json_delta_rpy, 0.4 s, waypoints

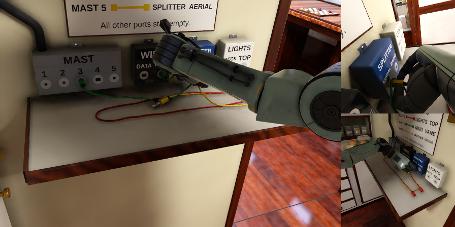R 754 -108 52, 69 -27 -67, -38 -93 -2, 2, tips 20 41 128, 25 71 130, 8 53 80, -14 50 72. Camera 160 463 415, 65 -55 -52, -62 -79 6

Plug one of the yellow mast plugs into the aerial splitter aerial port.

{"arm": {"position": {"x": -13.2, "y": 4.1, "z": 3.5}, "rotation": {"roll": 2.1, "pitch": 4.9, "yaw": 0.1}, "grip": 0.13, "thumb": {"thumb_x": 2.7, "thumb_y": -9.3, "thumb_z": 1.3}, "index": {"index_x": -1.0, "index_y": 8.2, "index_z": 0.0}, "middle": {"middle_x": 0.0, "middle_y": -0.1, "middle_z": 12.8}, "ring": {"ring_x": 0.6, "ring_y": -2.3, "ring_z": 9.1}}}
